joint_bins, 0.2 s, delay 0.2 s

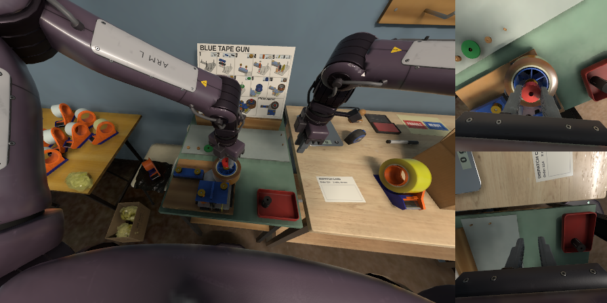R joints 128 39 -125 105 -74 25 60, 483 -207 1033, 0 -1 -100, -100 0 0, 25. L joints 129 11 -130 109 -49 27 -28, 433 41 975, 0 0 -100, -54 -84 0, 32. Torso joints 734. Base. Head 6 53. Camera 130 7 1437, 60 6 -80, 10 -100 0

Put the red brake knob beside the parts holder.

128 128 128 128 128 128 128 57 118 134 140 126 112 122 210 54 128 128 128 128 128 128
